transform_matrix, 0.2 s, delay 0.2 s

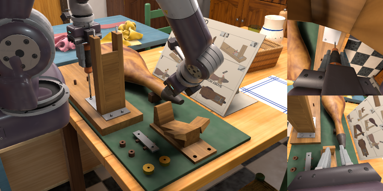R 451 -140 923, 24 70 -67, 94 -1 33, 30. L 303 127 949, -1 0 -100, -100 -9 1, 30. Base. Camera -29 -690 1310, 49 72 -50, 82 -57 -1
right matrix: -0.227 0.944 0.241 0.451 0.714 -0.007 0.700 -0.140 0.662 0.331 -0.672 0.923; gripper: 0.030
left matrix: 0.087 -0.996 -0.005 0.303 -0.996 -0.087 0.003 0.127 -0.003 0.005 -1.000 0.949; gripper: 0.030
base: 0.000 0.000 0.000

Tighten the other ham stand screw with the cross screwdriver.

right matrix: -0.227 0.944 0.241 0.451 0.714 -0.007 0.700 -0.139 0.662 0.331 -0.672 0.923
left matrix: -0.423 -0.906 -0.003 0.302 -0.906 0.423 0.002 0.128 0.000 0.003 -1.000 0.948; gripper: 0.000
